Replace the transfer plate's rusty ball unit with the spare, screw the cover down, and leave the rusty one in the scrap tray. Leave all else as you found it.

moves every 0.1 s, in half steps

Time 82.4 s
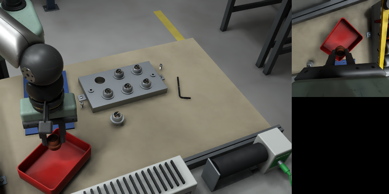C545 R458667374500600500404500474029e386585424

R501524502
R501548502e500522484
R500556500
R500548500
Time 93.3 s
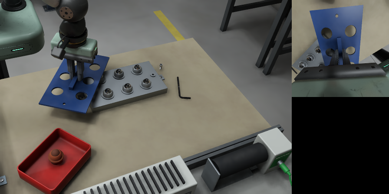C545 R466669433500600500403500525012e389563450

R596500533500570500500
R595498532499570498500
R595498532499568498500
R593498533500568500500
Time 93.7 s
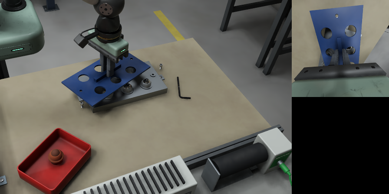C545 R487670440500600500429500571012e406568452

R575508527500564500500
R545526515500552497500
R521526507500534497500
R506512501500514500500
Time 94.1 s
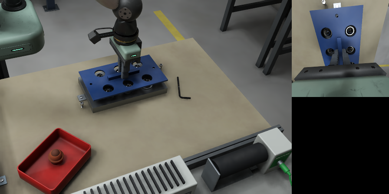C545 R496674443500600500457500590012e416573455

hold
R499498498500500500500
hold
R498500501
R497504500
R497510500
